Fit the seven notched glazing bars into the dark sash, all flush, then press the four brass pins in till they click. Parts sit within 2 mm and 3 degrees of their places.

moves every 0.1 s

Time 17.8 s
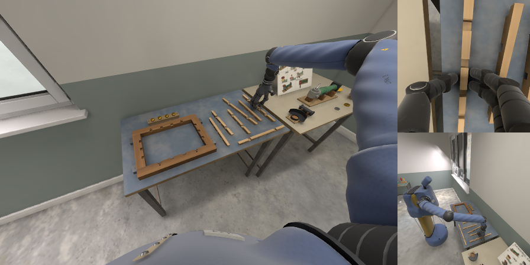C547 R608658462497600498409497460023t500476676i515522678m485522678e625536359 E495547

R498502498
hold
hold
Rt500504500i500496500m500496500
hold
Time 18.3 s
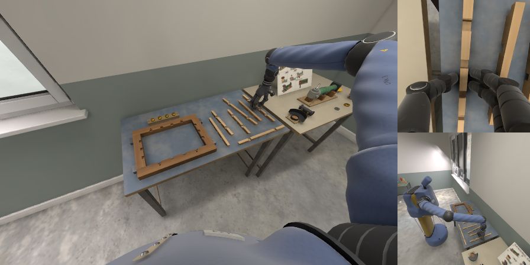C547 R608659462497600498409497460020t500478676i515520678m485520678e626536359 E495547

Rt500504500i500496500m500496500
Rt500504500i500496500m500496500
Rt500504500i500496500m500496500
Rt500505500i500496500m500496500
Rt500505498i500496499m500496499
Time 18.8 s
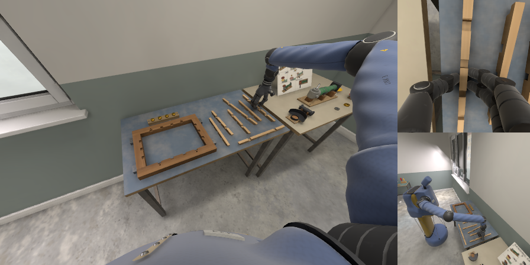C547 R608658462498600498409497460013t500481677i515516678m485517678e626536359 E495547

Rt500516493i500488495m500488495
Rt500526486i500480490m500480490
Rt500528485i500478490m500478490
Rt500528485i500478490m500478490
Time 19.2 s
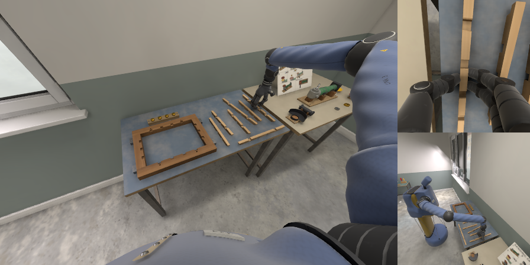C547 R608659462497600498409497460010t500483676i515515677m485515677e626536359 E495547

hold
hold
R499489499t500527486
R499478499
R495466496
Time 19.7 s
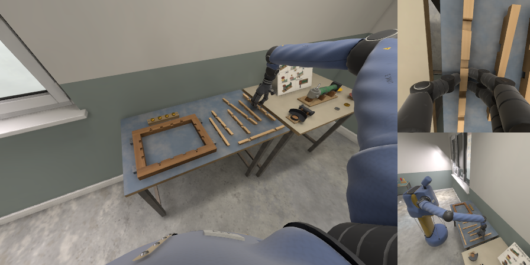C547 R608655462497600498409497460010t500483675i515515677m485515677e626534358 E495547

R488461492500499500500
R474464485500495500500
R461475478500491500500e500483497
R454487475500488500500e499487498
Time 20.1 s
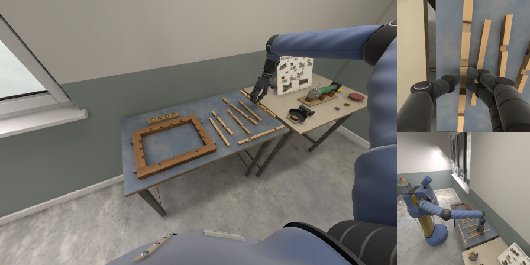C547 R598642457497600499412497453000t500496670i515506674m485506674e629526355 E495547

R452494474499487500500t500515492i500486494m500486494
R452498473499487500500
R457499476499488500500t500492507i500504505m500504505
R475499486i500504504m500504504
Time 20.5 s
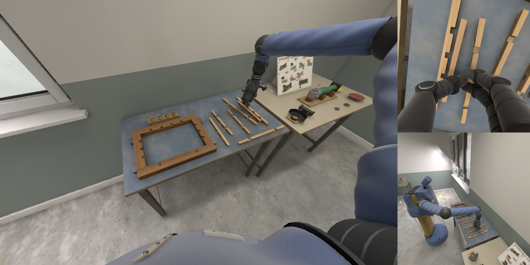C547 R579641446499600498422498438000t500495672i515506675m485506675e629522354 E495547

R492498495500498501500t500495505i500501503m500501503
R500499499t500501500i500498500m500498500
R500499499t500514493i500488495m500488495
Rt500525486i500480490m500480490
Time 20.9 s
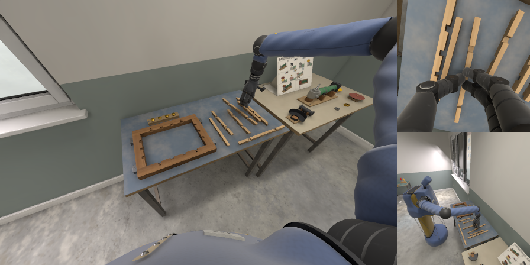C547 R577641445498600498423497436000t500492676i515507678m485507678e629522354 E495547

Rt500524486i500481490m500481490
R503498496t500518489i500486492m500486492
R509499491500502500500t500502496i500500497m500500497
R519499484500504500500t500484501i500516501m500516501
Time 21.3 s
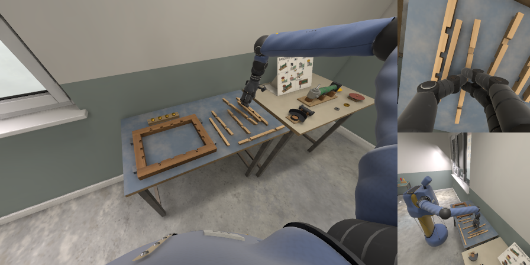C547 R579641443498600498422497437000t500495673i515504676m485504676e632522352 E495547

R527499477500505500500t500478503i500521503m500521503
R534500471500507500500
R538501468500509500500
R539503467500509500500e535507470
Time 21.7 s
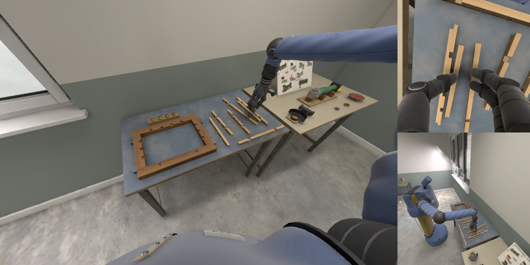C547 R593642433498600498416497445027t500474676i515524678m485524678e646524342 E495547

R539507469500509500500i500501500m500501500e532507470
R535512471499508500500t500501500
R528515476499506500500t500501500
R520514483500504500500
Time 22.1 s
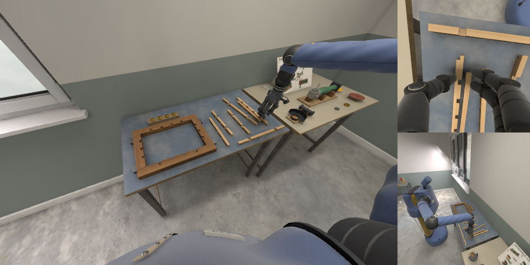C547 R608647422497600499411497455029t500474676i515525679m485525678e658528330 E495547

R512512489
R506507494500501500500
R501502497
hold
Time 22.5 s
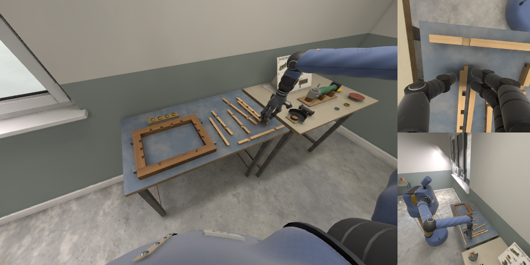C547 R611651419497600499410497457028t500474676i515525679m485525678e661530327 E495547

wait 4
R500498499
hold
hold
hold
R499506497
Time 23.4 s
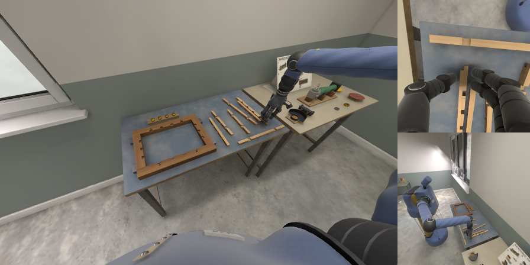C547 R612650419497600499410497457028t500474676i515525679m485525678e661530327 E495547

R499514495
R500516495
R500513498
R499510500
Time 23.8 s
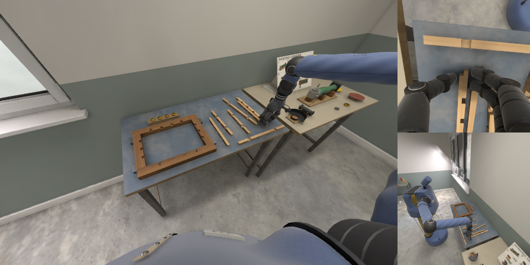C547 R612656417497600499410497457028t500474676i515525679m485525678e662533327 E495547

R497507501
R497503503
R497503504
Rt500499501
